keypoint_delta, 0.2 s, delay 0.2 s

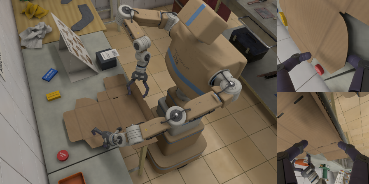R 41 1090 801, -11 86 -49, 99 3 -17, 69, tips 0 -43 145, 0 43 145. L -174 1149 540, -67 67 32, 52 73 -44, 48, tips 0 32 132, 0 -32 131. Base. Camera 1189, 4 80 60, 100 -5 0

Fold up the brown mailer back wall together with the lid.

R504511489468495530460494477t500499500i500500500 L500500500498496502502503498t500500500i500500500 B500500500
